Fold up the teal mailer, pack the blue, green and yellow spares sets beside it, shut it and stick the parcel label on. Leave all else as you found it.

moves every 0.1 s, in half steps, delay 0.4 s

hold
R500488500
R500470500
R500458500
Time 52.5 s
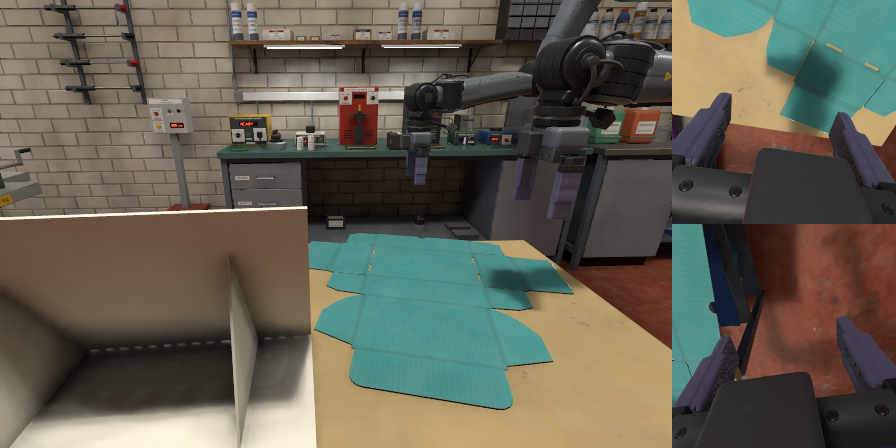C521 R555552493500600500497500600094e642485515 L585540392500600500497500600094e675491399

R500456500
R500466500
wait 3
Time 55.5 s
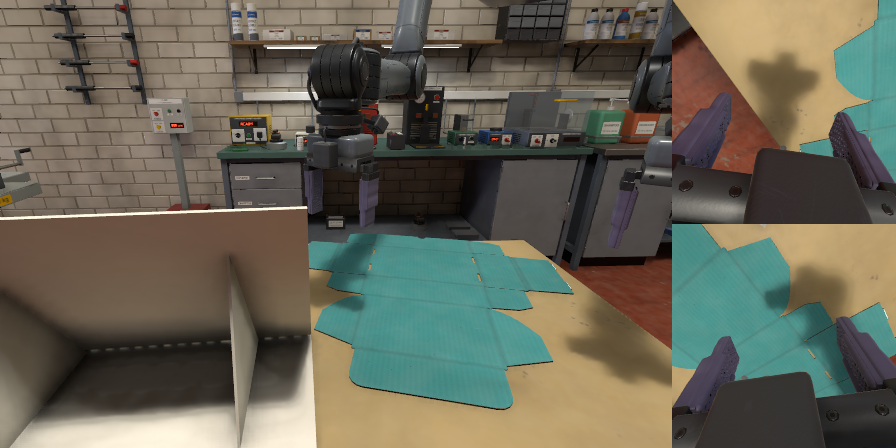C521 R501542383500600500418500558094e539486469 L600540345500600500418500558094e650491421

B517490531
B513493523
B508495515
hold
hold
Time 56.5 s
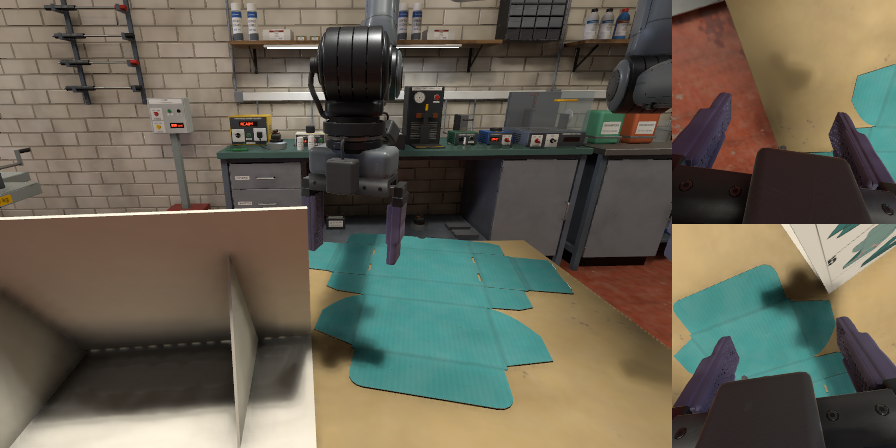C521 R505542353500600500408500539094e521486442 L610540338500600500408500539094e640491423

R494518533489498518460 L488518529479496494460
R493528552485496526460 L485528547470496492460
R494528554480496529500 L478528551464496492460
R496526549481496527460 L479526548469496493462
R498522540485496519471 L483524541475496495500
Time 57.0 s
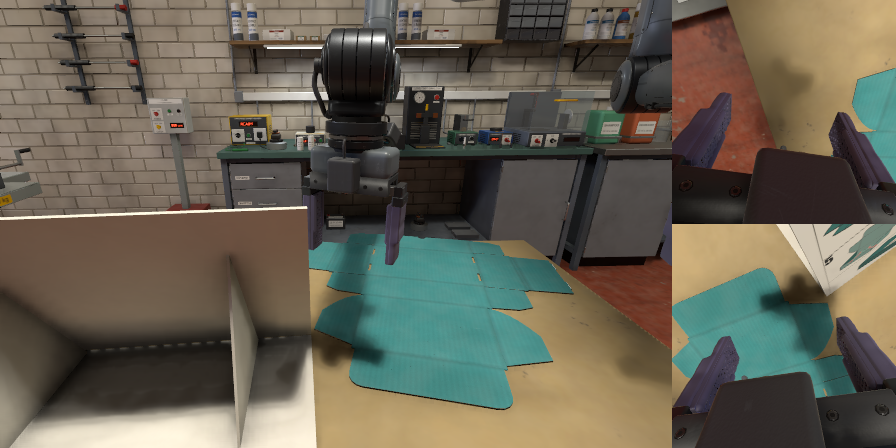C521 R505543355495600497408497538094e521486445 L609541339502600494407504537094e643491424

R496518533488496516500 L482520531480496496500
R496518535488496516500 L485520532482496497500e543458397
R495522544490496514500 L485524540482496497500e523458390
R492532555491496511500 L484532551485496498500e491466398
R490538564492494509500 L477542562489496499500e466480418
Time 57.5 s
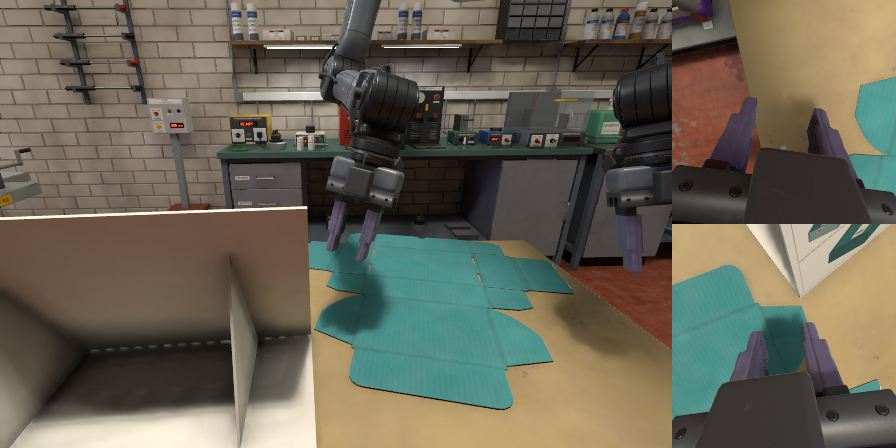C521 R503549368473594481409482537035e504488466 L604548352510594468407520530043e673484417

R488548577501492497500 L474554573502494506500
R490560589511490482500 L469562583517494514500
R493560586516490472500 L469562589530496516500
R490550570520492469500e583520558 L471552570534498517500e502540627
R489544558521494466500e587522523 L479546553537498518500e496528621
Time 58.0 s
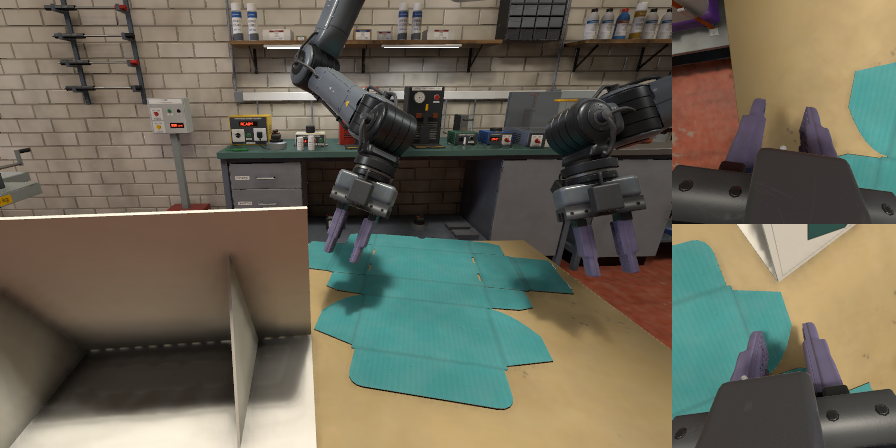C521 R501558382464589471409475534035e488482475 L598557364513588455406525523035e676475388

R492550561524494463500 L481550552539498519500
R492558568526492463500 L480560558540498521500
R495556550518492471500 L485558547530498516500
R498546520508496485500 L491548519515498508500
R499530504 L498530501
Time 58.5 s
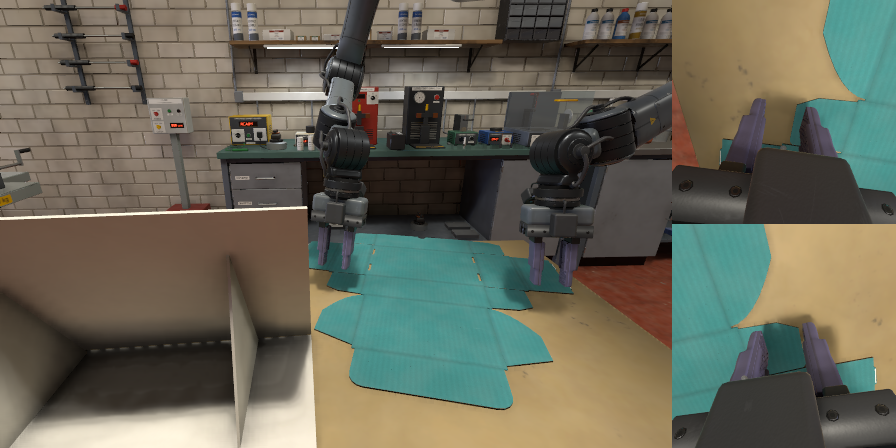C521 R498573402492599486403496524035e505486494 L591572384499599484403503523035e673484414

R500512500 L499512498
hold
hold
R510506497 L490506501
R521504493 L480504502
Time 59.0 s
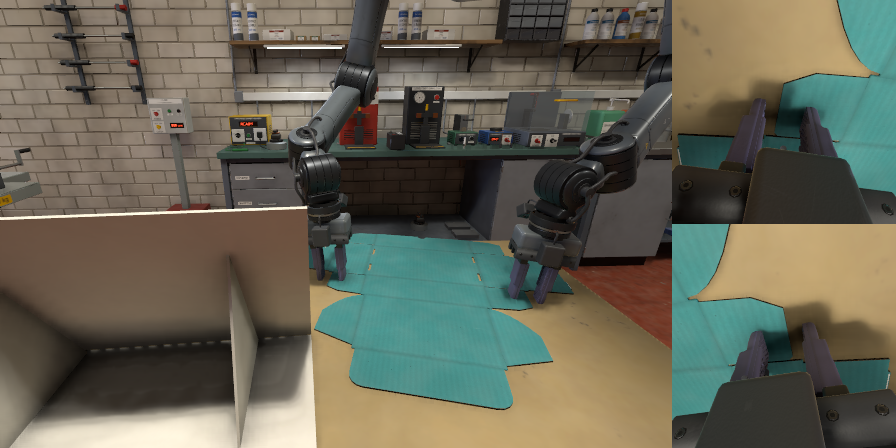C521 R498584411510599497403510521035e513489486 L588584392490599502403490521035e663488430

R529504491 L472504504
R527504492 L470504505
R518502497 L480502502
R512500498 L486498502
R512490498 L486490502
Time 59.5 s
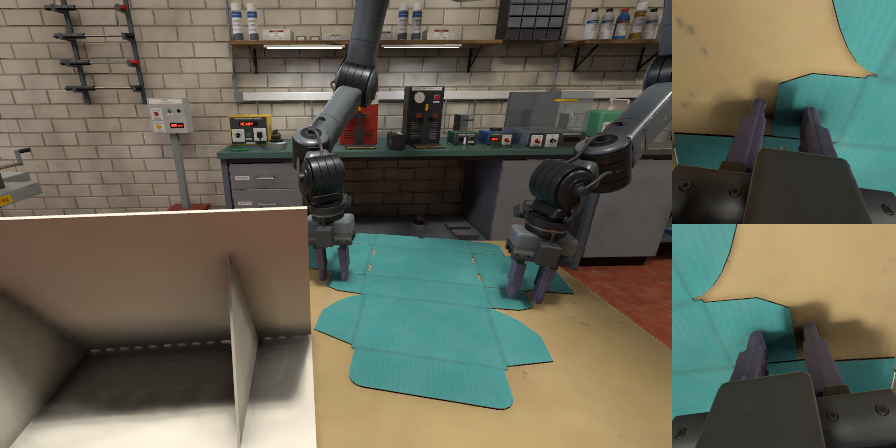C521 R500584411509600498403509521036e513489487 L586584392492600502403492521037e662489429

R514480498 L484480503
R517470495 L482466502
R521464493 L476458503
R531458492 L468452506
R539456490 L459450509
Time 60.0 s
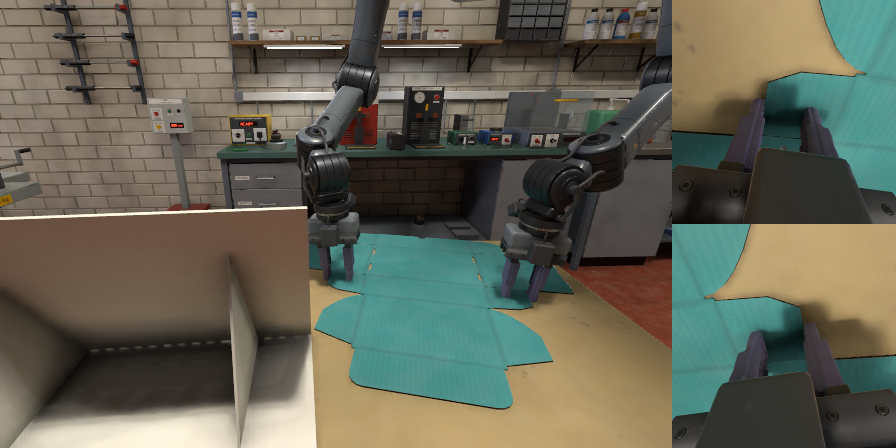C521 R501582410508600498403509521037e514489487 L585583392492600502402492521036e661489429

R549460489 L449456510
R555466487498498494484 L443464511500500508484
R556478485497500484500 L441476512503500518500
R552490486494500475500 L447490510506500525500
R558504486492500469500 L445506511505500530500
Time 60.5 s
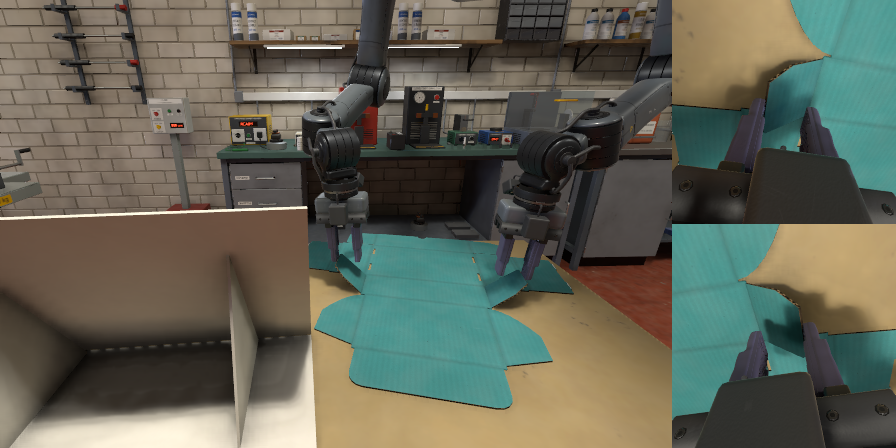C521 R506571409508600498403509521036e521490489 L579571394492600502403492521036e660489432

R564520484492500467500 L445520511505500530500
R558534486492500469500 L452532509507500529500
R543544491494500473500 L459540509507500529500e480504498
R529538493494500475500 L463536509506500527500
R523538493495500478500 L476538505505500522500
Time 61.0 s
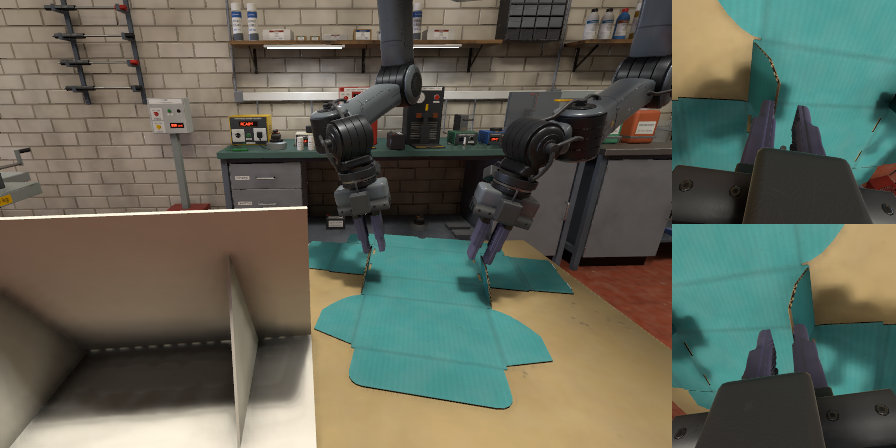C521 R521566406526596494406527520019e539490481 L564566397473596505406473520019e653490438

R515534495496500489500 L486534502502500514500
R508524500 L492524500501500504500
R503492501502500506500 L498494501498500494500
R496460501504500511500 L502460499496500489500
R488438502503500518500 L516438497496500480500
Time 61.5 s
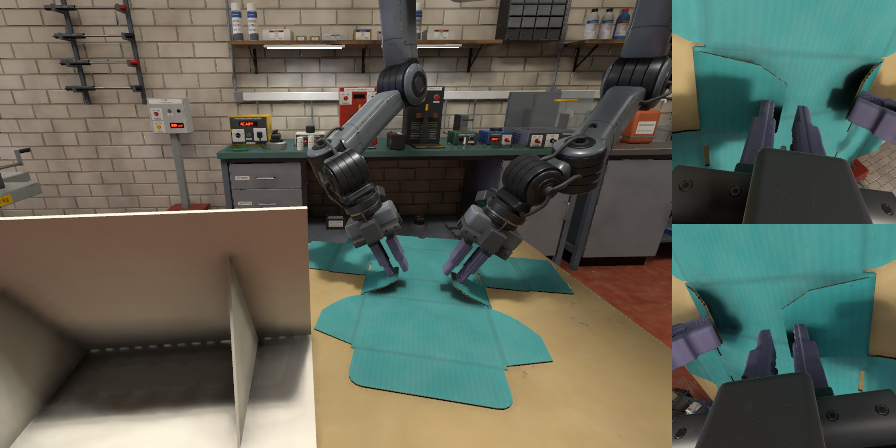C521 R531577404548587490415549518020e539491472 L555577399452587510415451518020e648490438

R475430508505500524515e529494514 L528430496494500475515
R460442521506500525500e514496519 L544440501494500475500
R447460537506500525500e506498525 L562460512495500476500
R430480564507500523500e509496537 L592480526495500476500
R413494584507500521500e505494555 L616496537495500476500
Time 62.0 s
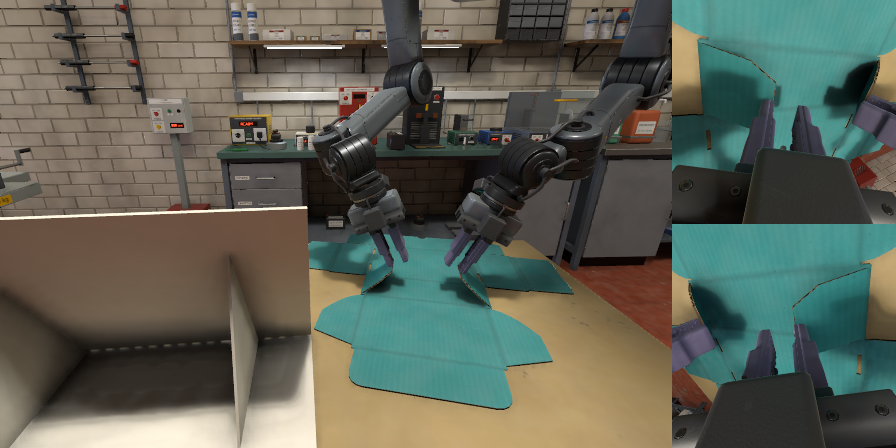C521 R530569404539592491410540519020e543490474 L556569398461592508410460519020e648490439

R405510590506500519500e478494570 L628510540495500478500
R400524590503500516500e445496578 L627524538497500484500
R400540581502500512500e421494577 L621542532499500490500
R405556573502500508500 L615558525500500494500
R414566560 L603568516499500496500
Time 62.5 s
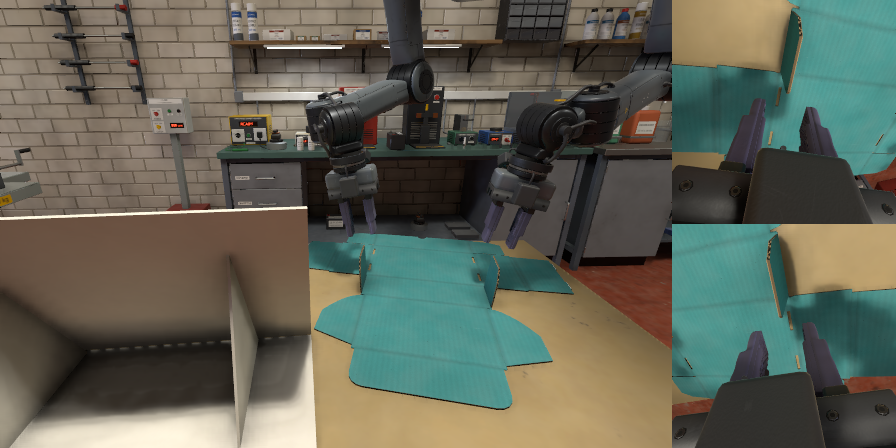C521 R511562420518598496404518521035e546489483 L580561405482598503404482521035e664486442

R424568547 L589572510
R454560527 L554562504e516492485
R482548510 L520548502
R496528501 L504526499
hold
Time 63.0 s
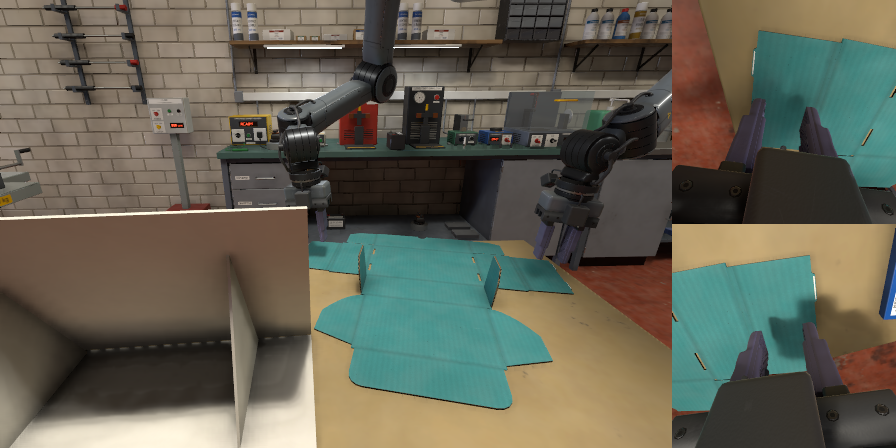C521 R485576439511599498403511521035e526487501 L611576412490599502403490521035e687476441

L500504500
hold
R503504501 L498504501
R513504500 L489504504
R525504499 L478504505
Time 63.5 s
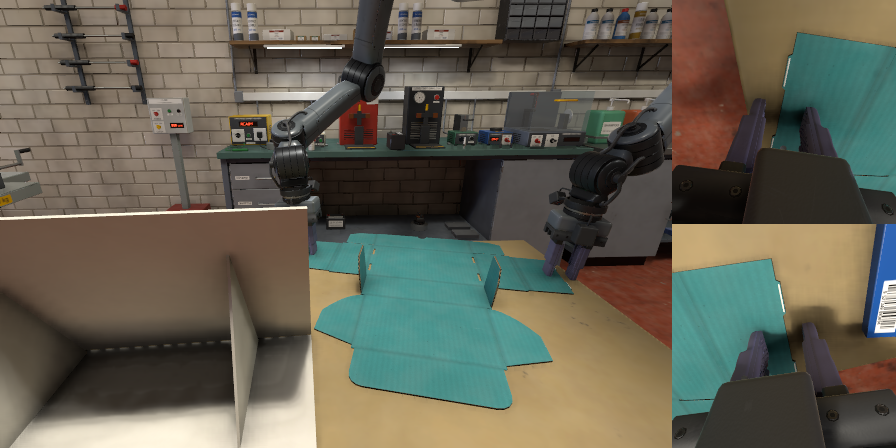C521 R481584441510599498403510521035e518486502 L616584413490599502403490521035e688475439

R532504496 L469504508
R530504495 L471504507
R522502497 L480502504
R516500499 L488498502
R516490497 L489490504
R515480495 L486478502
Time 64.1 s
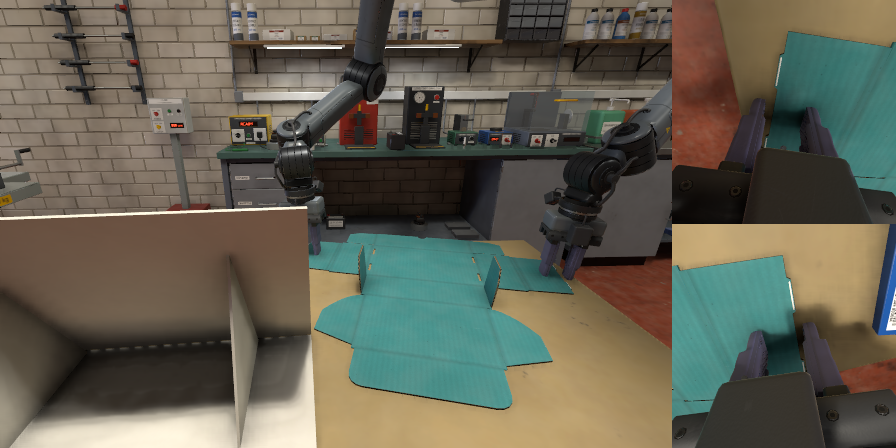C521 R483584441509600498403509521035e520485503 L613584413491600502403491521036e686477439

R520470496 L482466503
R525462494 L478458505
R534458494 L469452508
R541456491 L461450510
R550460491 L451456511
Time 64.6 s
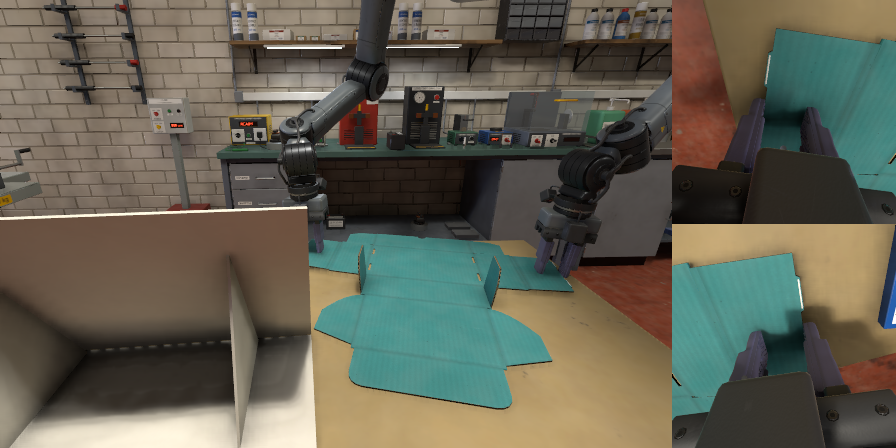C521 R485582441508600498403509521037e521485504 L612582413492600502403492521037e686477439

R553468490 L447464512
R551480490 L447476512
R546488492 L456484514
R533484506 L476482518
R523478526 L496476533
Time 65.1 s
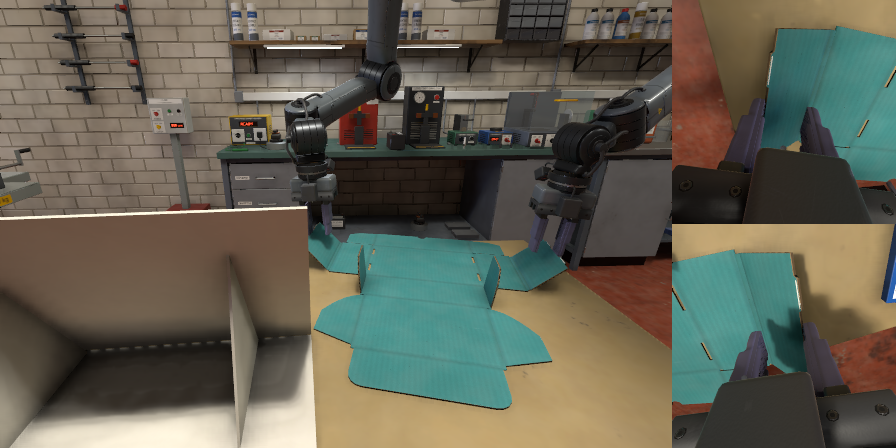C521 R491569440508600498403508521036e530485504 L606570415492600502402492521036e687476441

R523484562 L508482567501502502500
R532500590e528452583 L511500595
R535528598e507436605 L511532603
R532554582e489442591 L509558589
R522572552 L500572554
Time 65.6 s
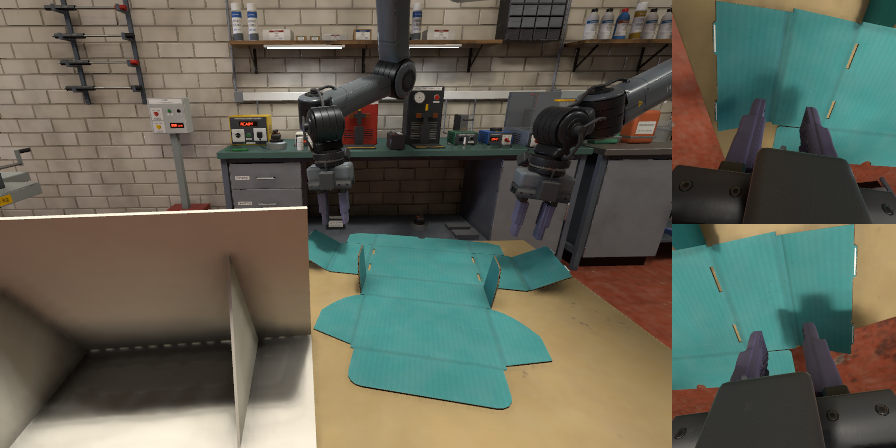C521 R500563441510600498403510521035e540484504 L598563420490599502403490521035e686477439

R513578523 L498578526e467520514
R505566503 L496566508e471516509
R502548499 L498548501
R502524499 L500526500
R500506500
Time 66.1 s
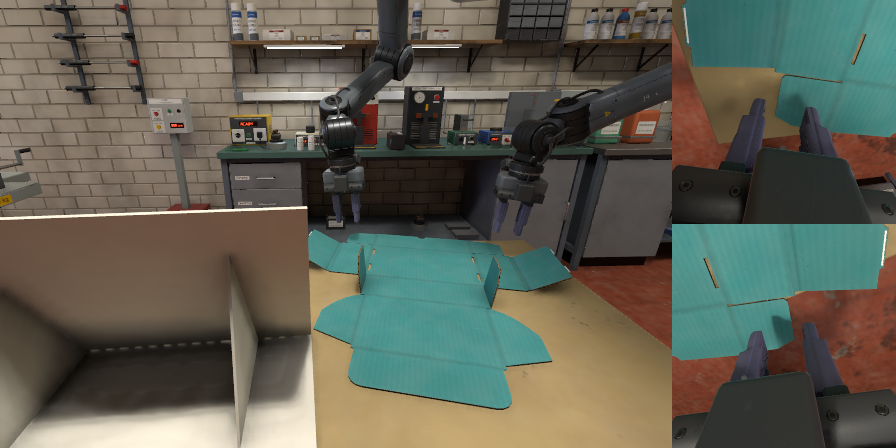C521 R508573462511599498403511521035e540472525 L600573442490599502403490521035e685479433

hold
R498500501
R502500499 L498504501
R510500497 L490504501
R518500497 L480504504
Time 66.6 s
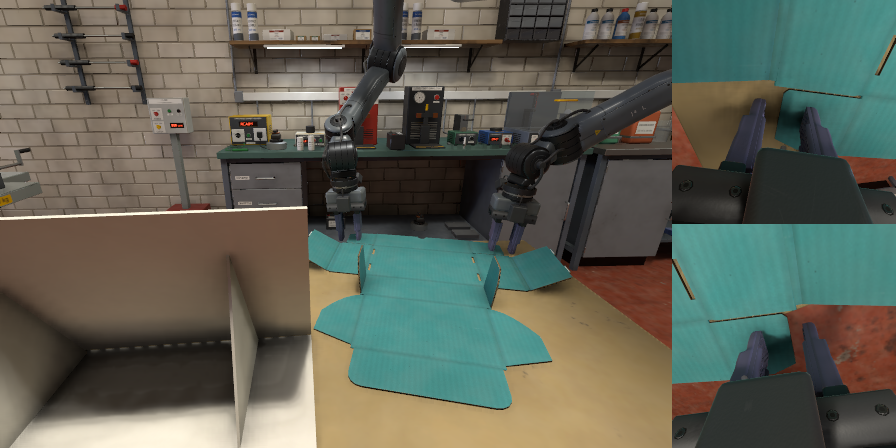C521 R509584463510599498403511521035e536474524 L599584443490599502403490521035e680481434

R520498496 L470504505
R516498497 L464504507
R506498498 L473502506
L478498505
R504490499 L478490505
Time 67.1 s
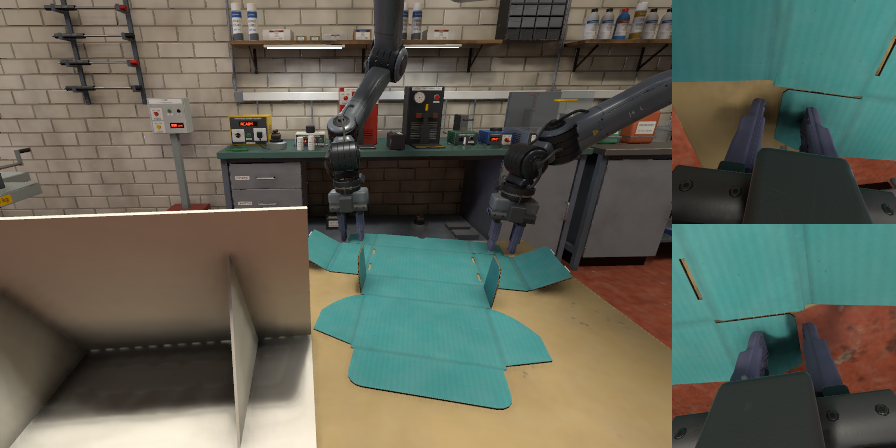C521 R511584462510599498403511521035e537473524 L599584443492600502403491521036e679482434

R508480500 L480480504
R518472497 L482466503
R524464497 L478458505
R530458495 L469452508
R539456492 L461450508
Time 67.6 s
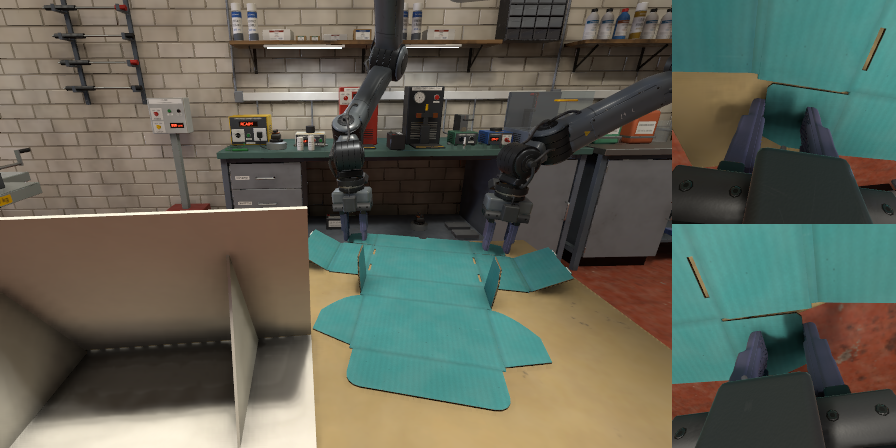C521 R512583462509600498403509522036e537473525 L596584444492600502403492521036e677483435

R550460491 L449454512
R551466488498500494485 L445462513502498506485
R546474488496500487500 L451472511504500513500
R549486489495500476500 L455482510505500524500e508494519
R553500488494500473500 L454498512506500527500e507492523
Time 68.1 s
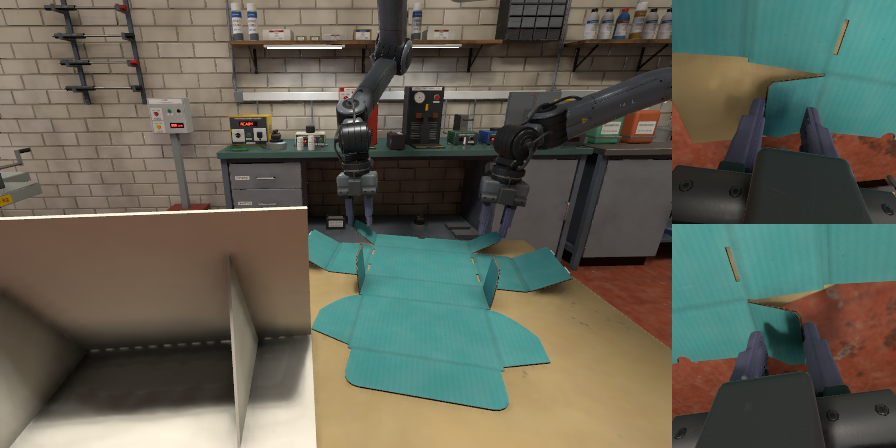C521 R517572461509600498403509521035e542468529 L591573445491600502403491522035e677483433

R557514487493500471500 L445512511507500529500e497496524
R551526490495500470500 L445526513507500529500
R545536490495500470500 L455534510507500529500
R533540492494500475500e481534460 L467540508506500527500
R524540495495500478500 L477540507505500522500
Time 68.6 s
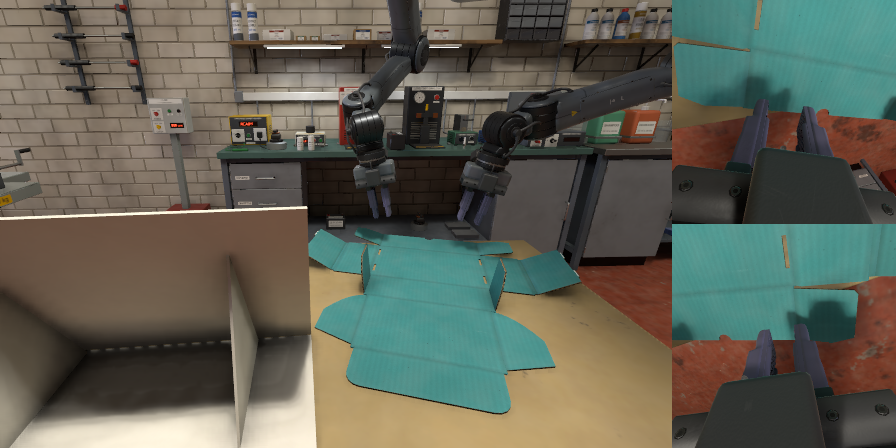C521 R531567458524597494405524521020e553469524 L577567448476597505405476521022e675484436

R516534497496500487500 L487536504502500514500
R506524498 L492524500501500504500
R503492501502500506500 L498492501501500496500
R496458501504500513500 L504460499498500488500
R487438504506500519500 L516438497494500481500
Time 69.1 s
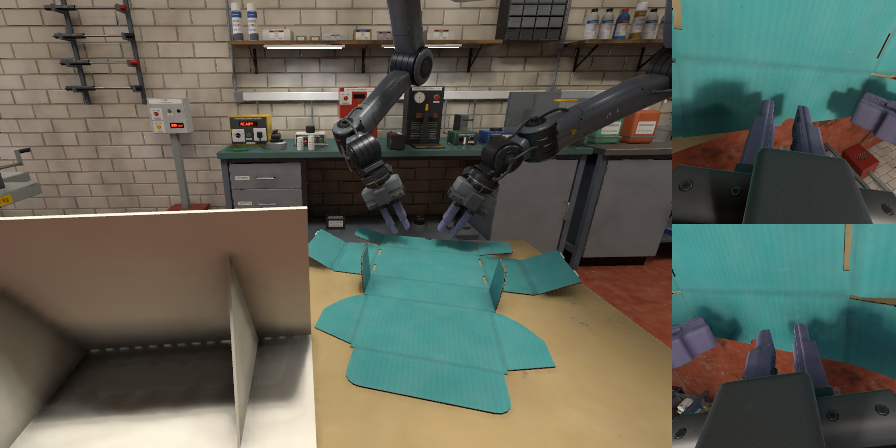C521 R542576456547588490414548519020e551477513 L566576451453588510414452519020e671485439

R475430506505500524515 L525430494492500475515
R467436508506500525500e533462534 L531436492494500473500e509500482
R467450508506500525500 L533448492494500475500
R478470503503500516500 L523470493497500484500
hold
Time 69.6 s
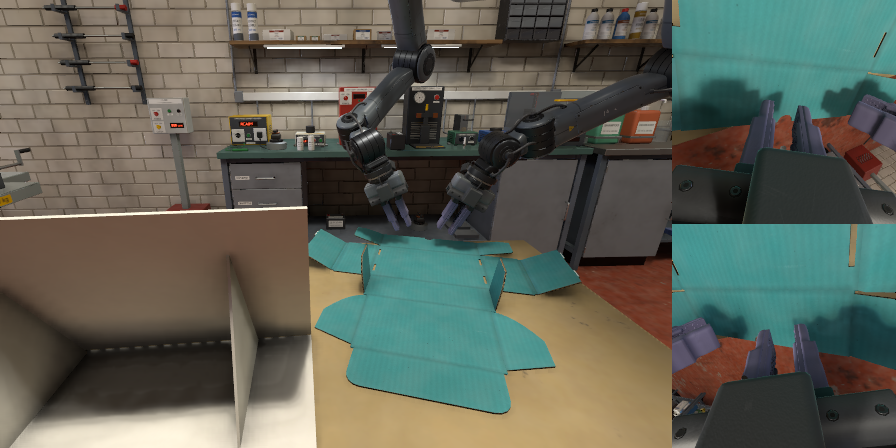C521 R541571456541591491411542519020e555474516 L566571450459591509411458519020e672484440

hold
hold
hold
hold
R488518481502500506507 L507516475498502494507
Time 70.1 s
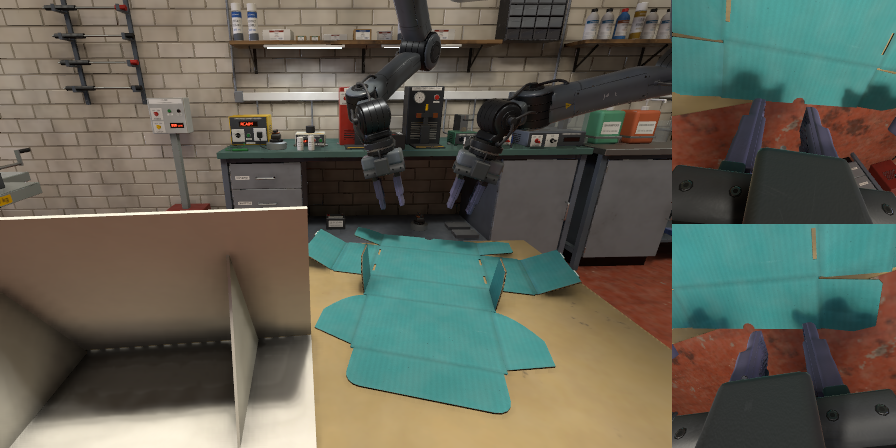C521 R535560457525597494406526520035e559467523 L573560449474596506406474520035e673484436

R476538457503502510500 L517536447497502490500
R464556432503504516500 L522552416496504487500
R459568423503506518500 L529564405497504482500
R463566440505504515500 L522566416497504484500
R475558462504502511500 L517562440497504490500
R489552485 L509556470498502494500
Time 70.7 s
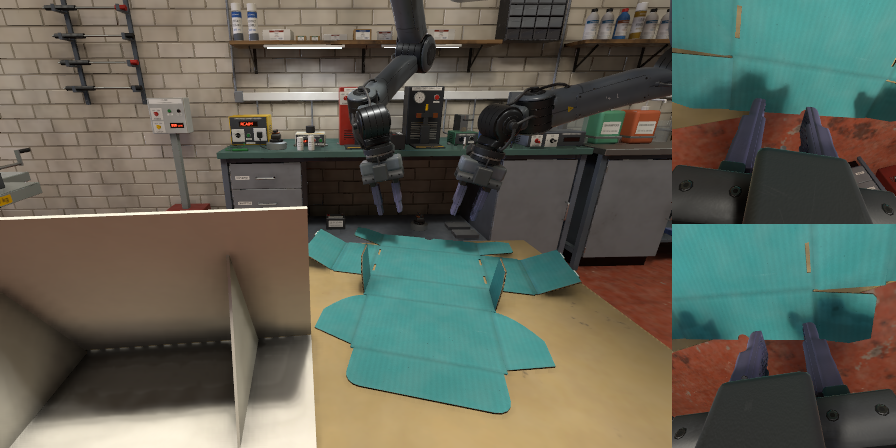C521 R532564453522597495405522521035e555469523 L574564443478597505405478522035e673485436

R497544497 L505546490
R503524495 L502526493
R507508487 L507508487
R513508475 L513506475
R520508462497500499500 L521506460e512498492
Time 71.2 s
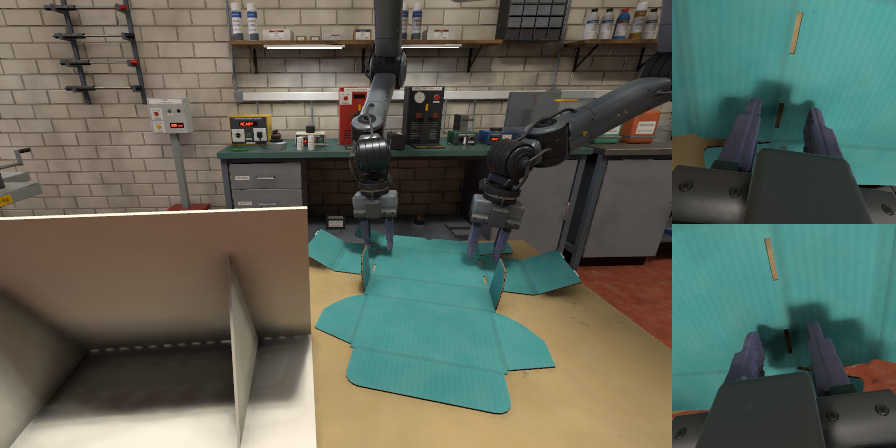C521 R525581439510599498404510525042e536480515 L580581425490599503404490525042e666487436

R527508452 L528508449
R532508448 L530508447
R529508453 L528508454
R530508455 L528508456
R523508466 L521508466
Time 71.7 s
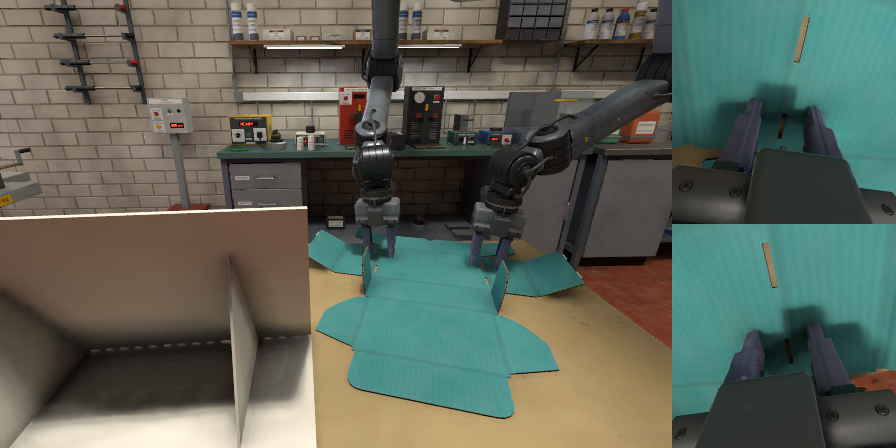C521 R526583436508600499404508526043e534481512 L581583422490599503404490525042e666487436

R518504476 L516504476
R514488485 L512490484
R507466496 L510472493
R490450528 L514454510
R472450559 L530446524
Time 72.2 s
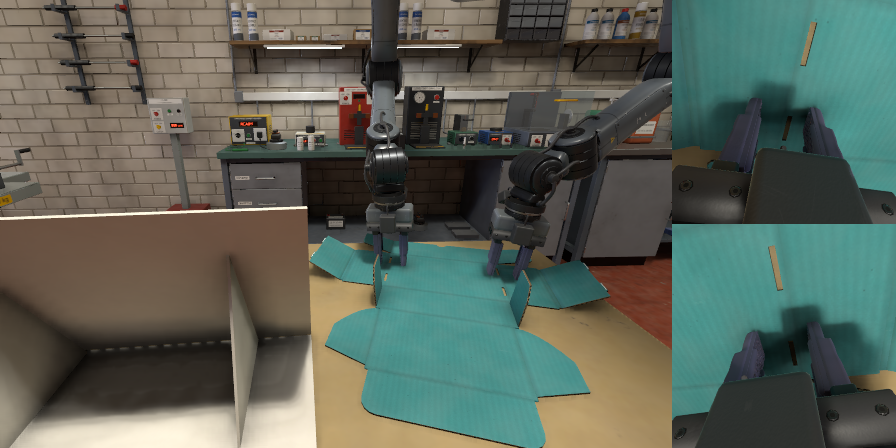C521 R531583426508600499404508526043e532485505 L587583412490599503404490525042e668486435

R461468590 L559464540
R452488603 L581486552e583454504
R463516583 L583502558
R479534546 L569514548
R489526520 L542530527
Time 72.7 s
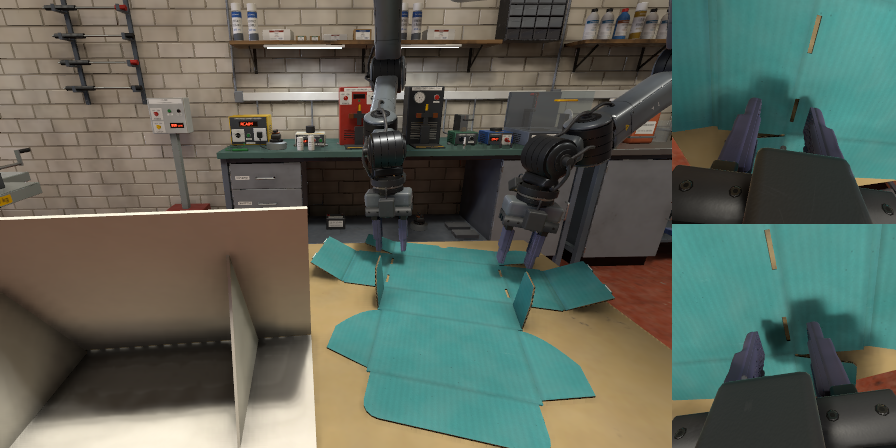C521 R529574430510599497404510525042e537481512 L591574412490599503404490525042e675483439

L514540510
L499528503
hold
L502500499
hold
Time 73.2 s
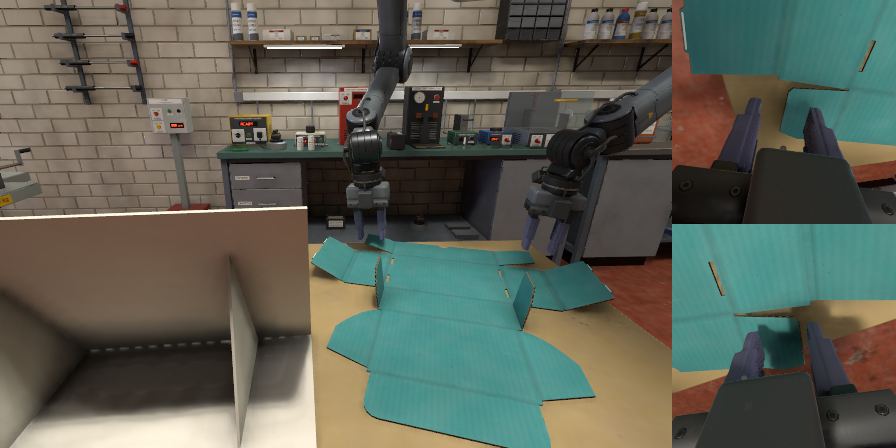C521 R521577448510599497404511525042e540475521 L610576425490599503404490525042e691474439

R500502500 L496502501
R502510506 L484510509
R505516511500502500500 L469516516
R509510510 L471512515
R515502500 L481504508
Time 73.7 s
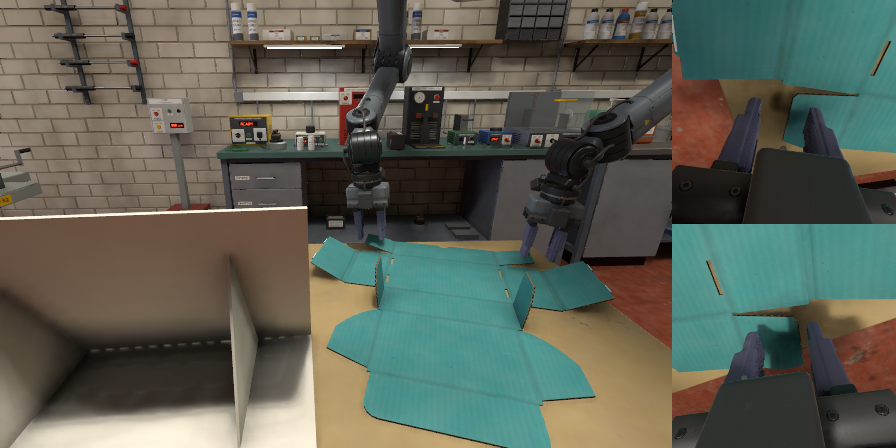C521 R521577448510599497404510525042e540475521 L610579425490599503404490525042e689475439

R519498494 L487498504500502500500
R515496495 L485492505
R517488495 L479476507
R521480493499500498493 L471462509501500502493
R527472492 L466458511
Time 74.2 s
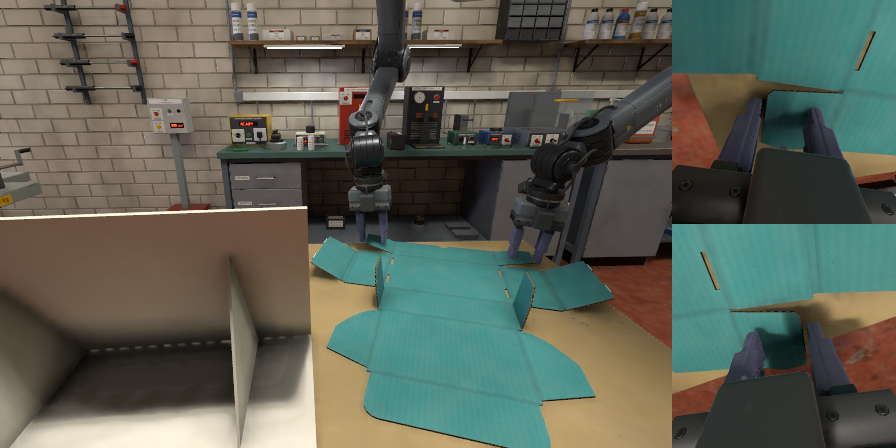C521 R523580449510599497404510526042e540474522 L604582428490599503404490525042e684478440

R535468491499498496488 L464460511500500506488
R539468490 L461466510
R539472490 L461472510
R523484493e476498510 L475482506
Re454502506 L493494504
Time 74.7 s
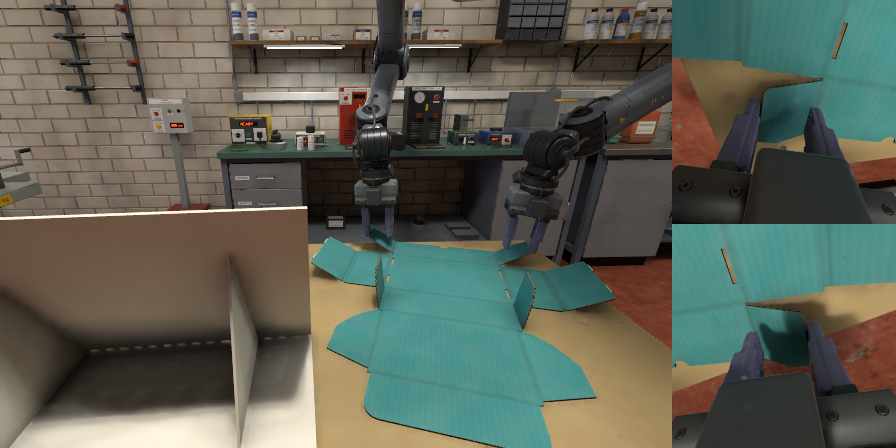C521 R527575448509600498404509526043e540473524 L600575429492600503404491526043e684478439

R501498497e449504503
R502500499499500498488e450502501 L498500501501500502488
R511498496497500490500e482504497 L488498502502500508500
R525492492494500481500e536506489 L475494506506500519500
R541496489494500473500e567512479 L462496512508500525500
